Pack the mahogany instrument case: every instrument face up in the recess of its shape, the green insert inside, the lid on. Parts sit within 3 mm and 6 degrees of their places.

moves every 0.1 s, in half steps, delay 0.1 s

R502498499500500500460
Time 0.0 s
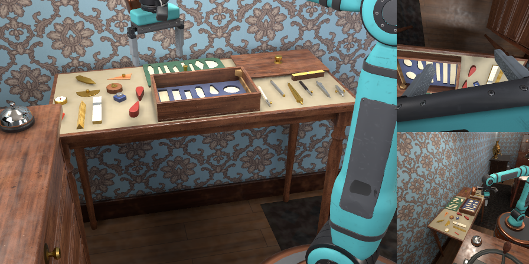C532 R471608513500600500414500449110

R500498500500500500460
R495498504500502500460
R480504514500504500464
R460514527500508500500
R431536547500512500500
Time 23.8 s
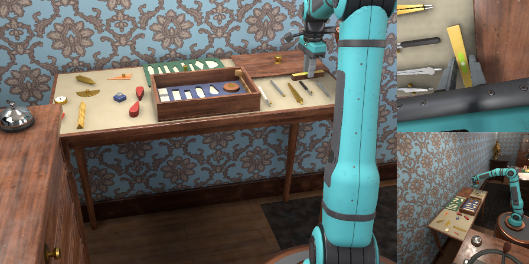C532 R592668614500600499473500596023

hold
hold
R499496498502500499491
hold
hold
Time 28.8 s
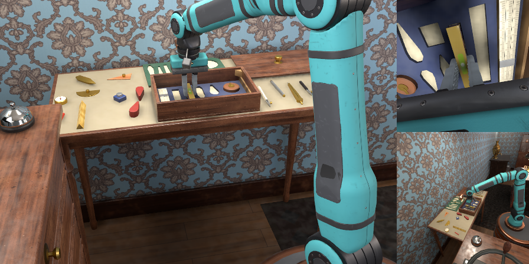C532 R488663571500600500402500481017

hold
R499506498
hold
hold
hold
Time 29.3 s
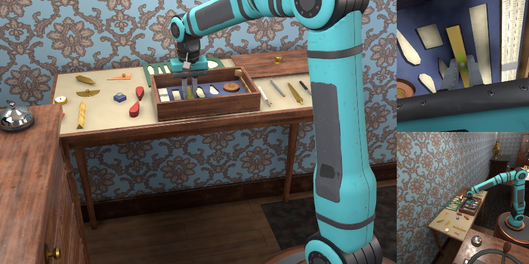C532 R488666571500600500402500481017

hold
R502498499502500499510
R502498499502500499504
hold
hold
hold
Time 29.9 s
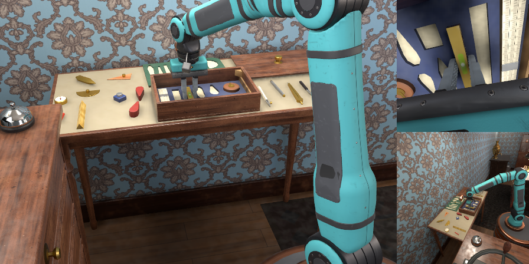C532 R488666571500600501402501481021

hold
R502492499
R502486499
R499472498
R497456497
R479440492
R457432482
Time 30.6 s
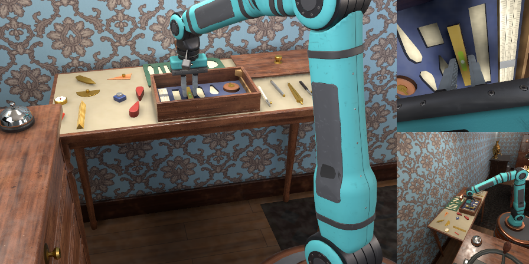C532 R487661571500600501402501481021

R419438471
R386450457
R358468448
R342482442498502501500
R335496441
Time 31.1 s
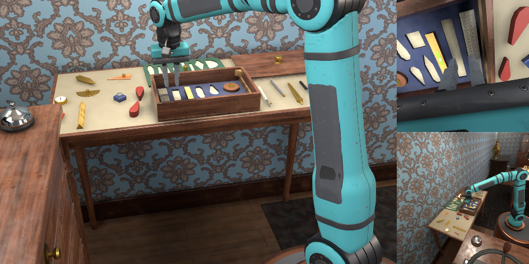C532 R468651564501600501402501481021

R332504440
R332514440501502502500
R333522437
R334530439
R337536440499502503500
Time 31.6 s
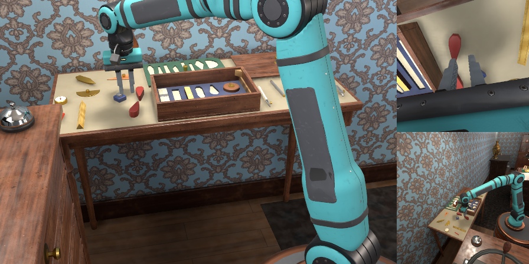C532 R437653554501600501402501482021

R353536446
R374532454
R413522467
R447512480
R476504491
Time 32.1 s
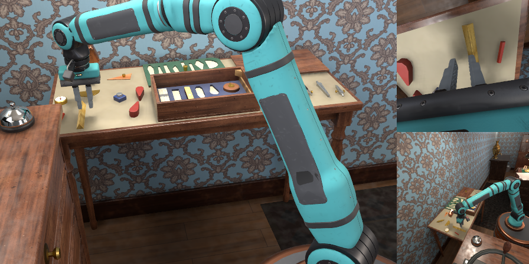C532 R408660544501600501401501483021

hold
hold
hold
hold
R503502501500500500493
R502510504
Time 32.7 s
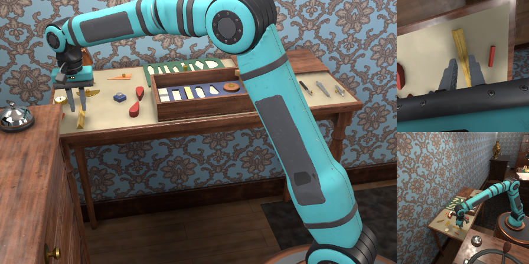C532 R405661543500600500401500483021

R501522506
R501532506
R501534506
R502532504
R503522501
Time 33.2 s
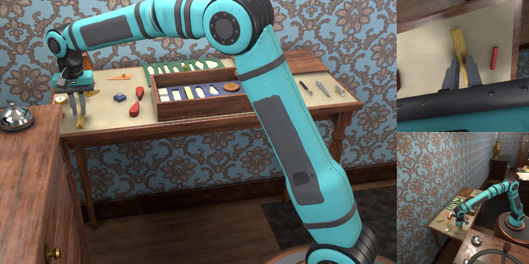C532 R405665544500600500401500483014

R502512499
R502504499
R502502499500500500497
R504502498500500500509
R507500497500500500490
R517500488
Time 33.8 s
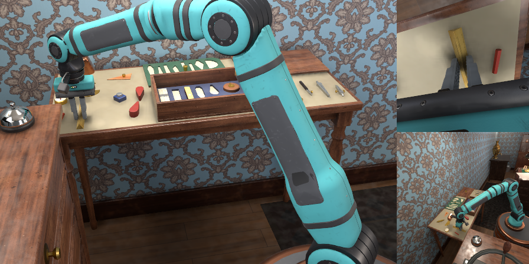C532 R405668545500600500401500483014

R528504479
R540516471499500498509
R547516463
R553516458
R553502458
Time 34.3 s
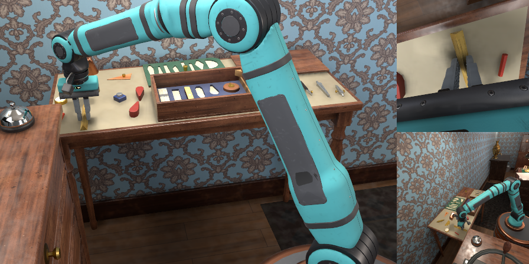C532 R410668540500600501401500483015

R549502462
R542500468
R529500476
R519500485
R509500491
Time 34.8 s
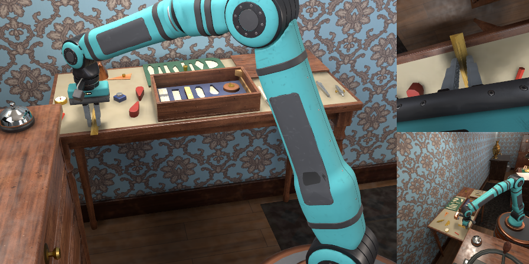C532 R418668533500600501401500483015

hold
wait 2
R503500497
hold
R504500494
R505500491
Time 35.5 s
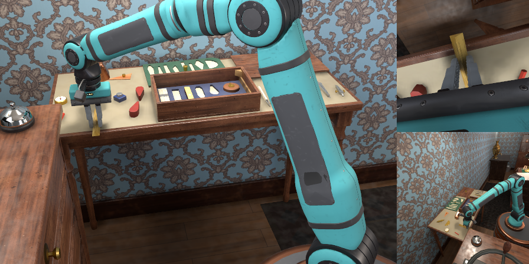C532 R419668533500600501401500483015

R503502488
R503502488
R504502489
hold
hold
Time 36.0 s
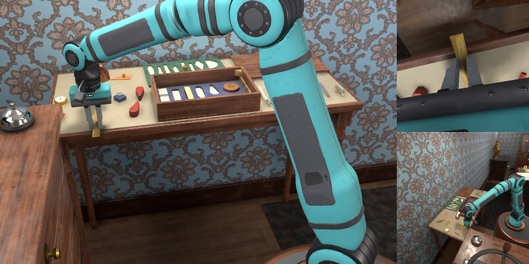C532 R419668531500600501401500483015

hold
R501500497
hold
hold
R502496499
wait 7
R502498499500500500516
hold
hold
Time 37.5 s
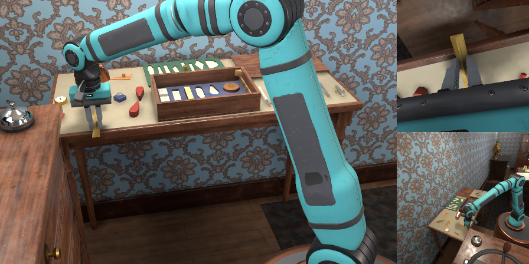C532 R419668531500600500401501483023

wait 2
R503496497
R503498492
R506498480
R508498470
R509496463
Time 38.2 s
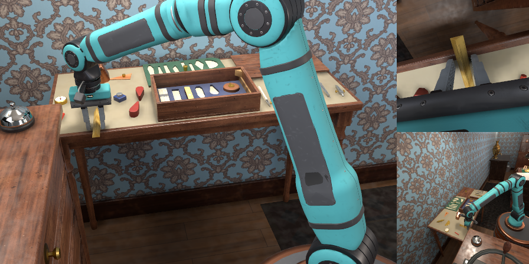C532 R420669530501600500401501483031

R510496460
R509498467
R506498475
R505500487
R504504494
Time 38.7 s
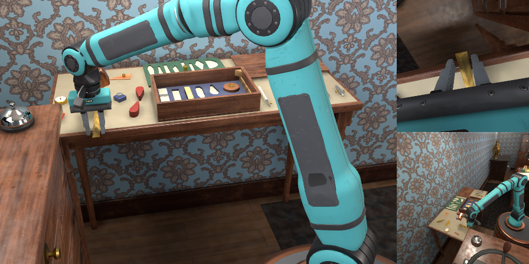C532 R421669523501600501401501483031

R504508498
R502508499
hold
hold
R502498499
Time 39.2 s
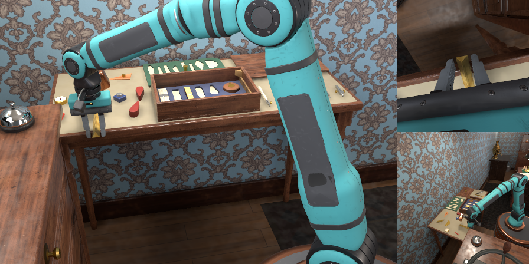C532 R421670522501600500401501483031

hold
hold
R503498501501500502488
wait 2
R502496499500500500496
hold
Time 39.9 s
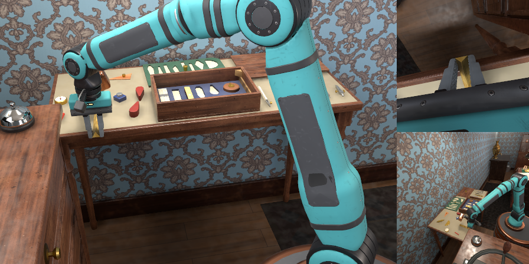C532 R421671522500600501401500483021

hold
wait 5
R503494501
R503492501
R502486499
R504478498498500501500
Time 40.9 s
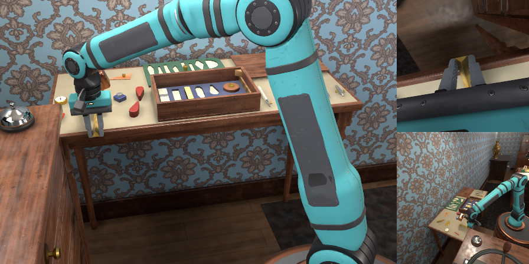C532 R421670522500600500401500483021

R506466499
R513454505
R531444515498500501500
R554436528
R586432544497498499500
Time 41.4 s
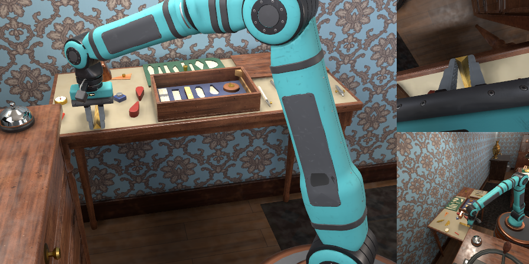C532 R425662524500600499401500483021

R614432558497498499500
R633440569495498498500
R643450573
R647464576497498497500
R647476576497498499500
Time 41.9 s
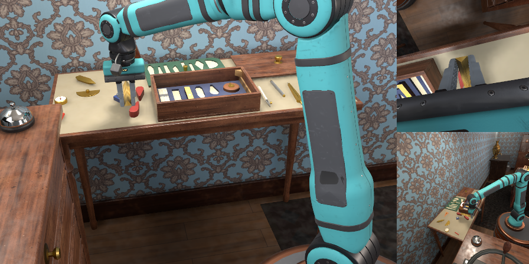C532 R447651536500600496402499482021

R646488574497498499500
R641498572
R626518564498498496500
R603538552
R569558535499500498500
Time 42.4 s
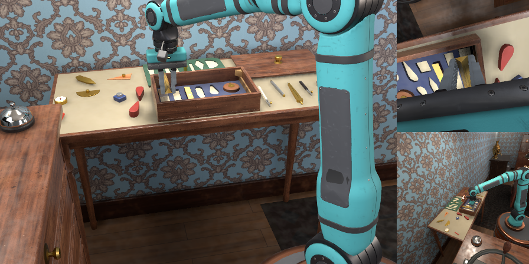C532 R475650550500600494402499481021

R540564521
R519556509500500500500
R508538503
hold
R502506499
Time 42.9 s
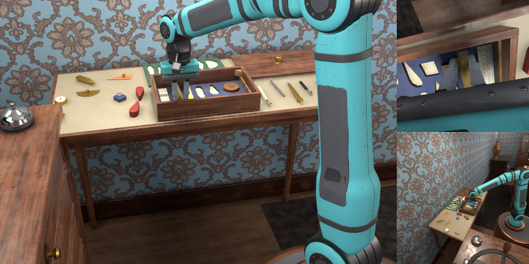C532 R482661553501600493402500481021

hold
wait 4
R499498498
hold
hold
hold
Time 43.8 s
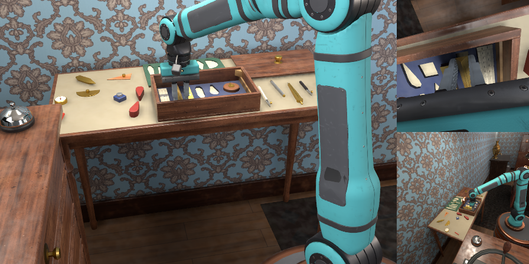C532 R482662553501600494402500481021

R502498499
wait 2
R500502496
R501506493
R501510493
R501510497
R502508499
hold
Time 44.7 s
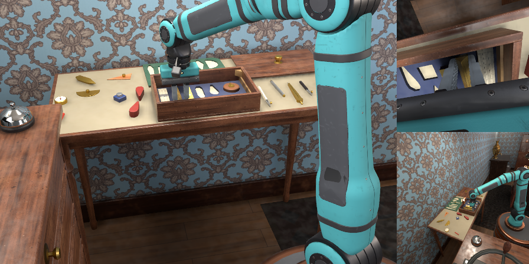C532 R482664553501600494402500481021

R504502500
R504502500
R504504500
R503504501
R501502502
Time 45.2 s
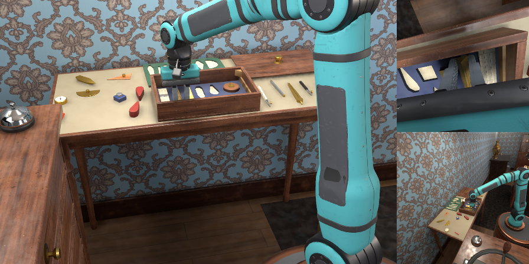C532 R482665553501600494402500481021

R499502503
hold
hold
hold
R500498500500500500510
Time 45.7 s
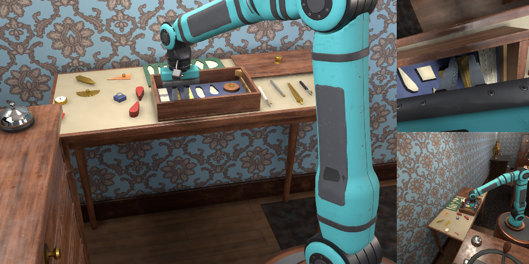C532 R482666553501600494402500481021

R500498500500500500505
hold
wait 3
R501492497
R502482499
R502458499
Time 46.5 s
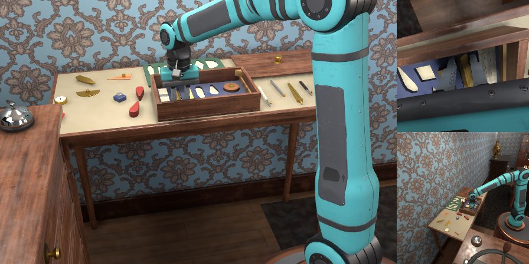C532 R482666554501600493402500481026

R502438499
R497424499503502501500
R488426499503504501500
R463446497503510501500
R437466496504516500500
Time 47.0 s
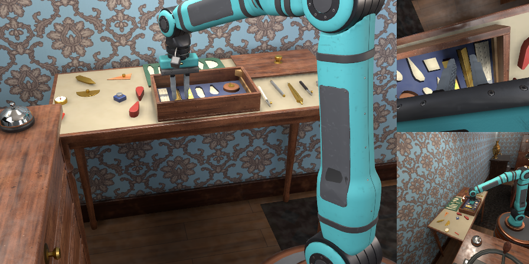C532 R481655554501600494402500482026

R399484495504524500500
R372492494504532500500
R358498492504536500500
R362500492504536500500
R389508493504528500500
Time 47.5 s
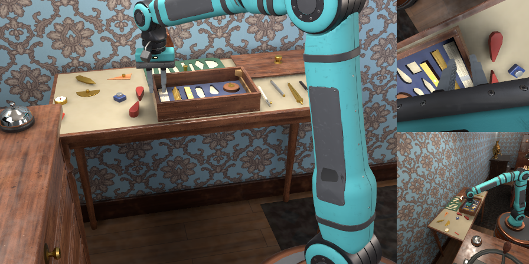C532 R461651553500600497400500499026

R422520494503520501500
R456536496503512501500
R481546498
R496542500
R500532500501500502500
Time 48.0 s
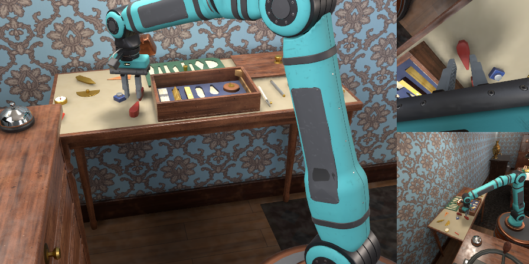C532 R445656552501600500401501513026

R502516499
hold
hold
hold
hold
hold
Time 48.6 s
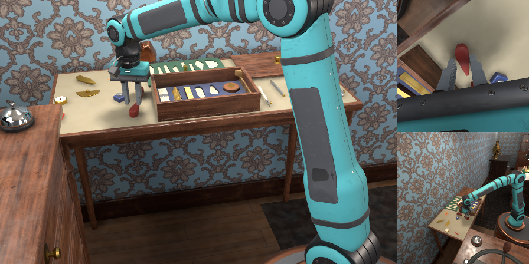C532 R445660552500600500401500513026

hold
R504496500
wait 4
R502502499500500500516
R502508499
R502520499
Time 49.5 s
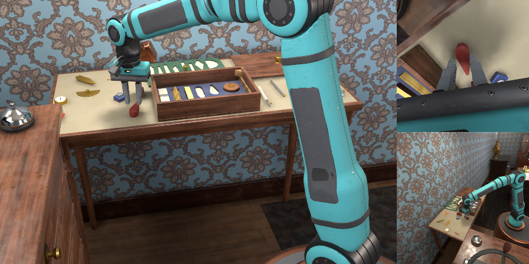C532 R445660552500600500401500513027

R502528499
R502532499
R502530499
R502520499
R502512499
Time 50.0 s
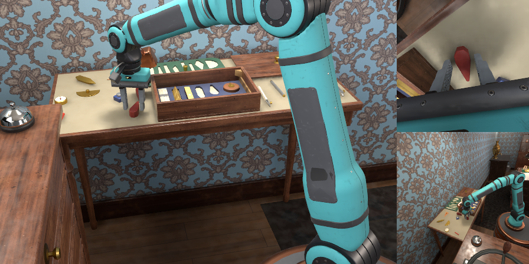C532 R445667552500600500401500513042

hold
hold
hold
hold
R502498499500502500480
hold
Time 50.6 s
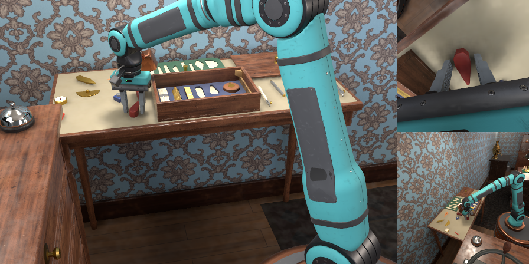C532 R445668552500600500401500513042

hold
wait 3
R502490499500500500490
R502480499
R503456501
R503430501
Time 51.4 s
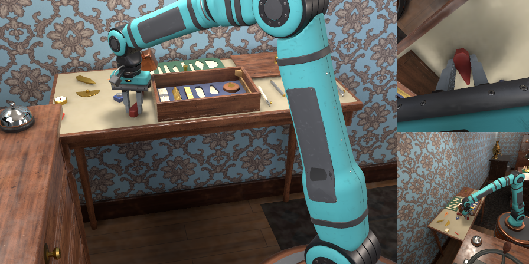C532 R445667552500600500401500514027

R505410502501498502500
R513404505
R533420516501494502500
R559444528500492500500
R591468545500486500500
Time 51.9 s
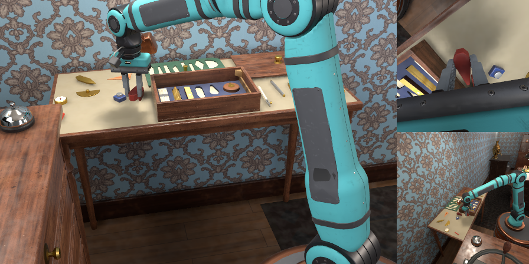C532 R448651554500600500401500512027

R616482557500484500500
R634492569500480500500
R645498573502480499500
R648506574502478499500
R649518573502478499500
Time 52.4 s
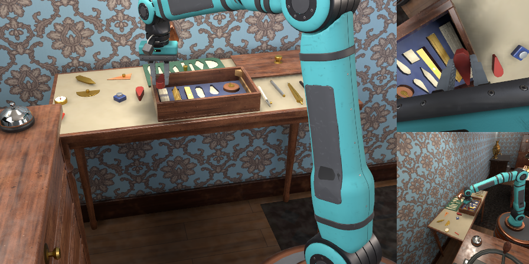C532 R469649564499600500400499501027

R648534574502478499500
R644546571502478499500
R630552564502482499500
R609548552501484497500
R576534536
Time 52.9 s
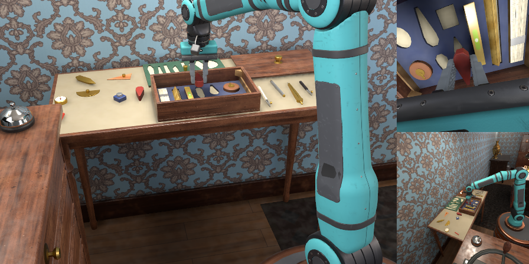C532 R498656579499600500401499486027

R545520521502492499500
R522508510
R508500503500498500500
hold
hold
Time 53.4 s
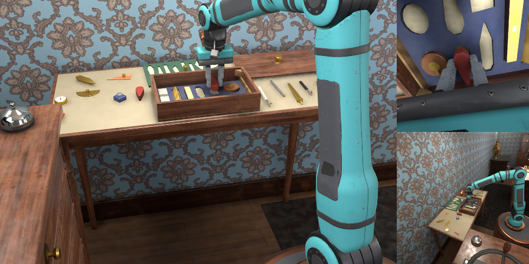C532 R508661584500600500402500481027

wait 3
R499496498
R498496496
hold
hold
R499496498
hold
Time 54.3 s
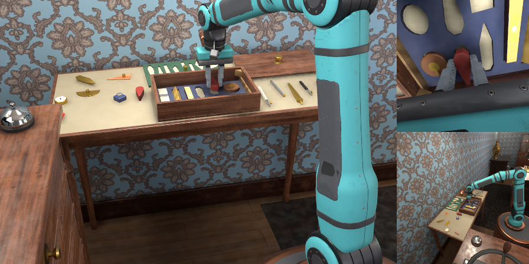C532 R508662583500600500402500481027

hold
R502498499
R502502499
R502508499
R499514498
R499516498
R499514498
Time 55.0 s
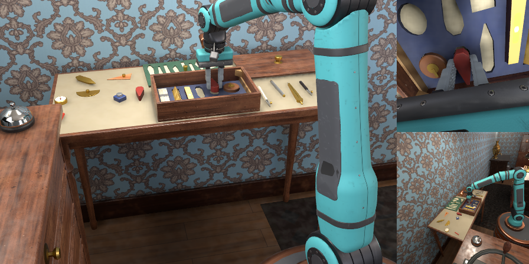C532 R508664584500600500402500481027

R501510497
hold
hold
hold
hold
R500498500502500499510
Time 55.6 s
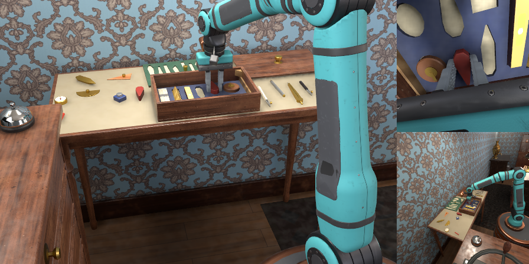C532 R508666583500600500402500481027

R500498500502500499505
hold
hold
R501498497
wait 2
R501494497
R499490498
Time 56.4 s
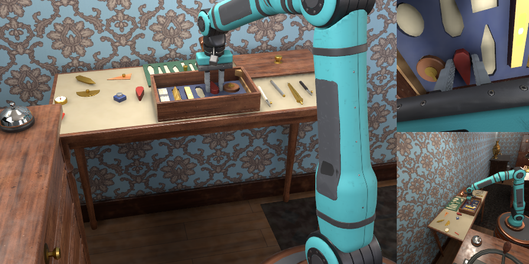C532 R508666584500600500402500481032

R499476498
R499462498
R492444497501502502500
R479434497501508502500
R449436495500518500500
